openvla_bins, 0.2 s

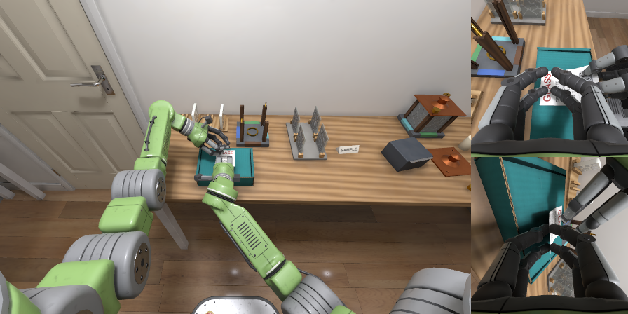R -38 32 790, 0 -29 96, 0 -96 -29, 0, tips 18 -5 146, 18 7 146, -18 6 146, -18 -5 146. L -45 -39 831, 77 40 49, -1 78 -63, 4, tips 18 10 146, 18 -10 146, -18 -10 146, -18 10 146. Base. Head 0 52. Camera 1555, 0 -62 -78

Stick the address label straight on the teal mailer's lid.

128 128 128 128 128 128 0 128 128 128 128 128 128 128 128 128 128 128 128 131 135 136 129 130 128 8 128 128 128 128 128 128 128 128 128 128 128 128 128 128 128 128 128
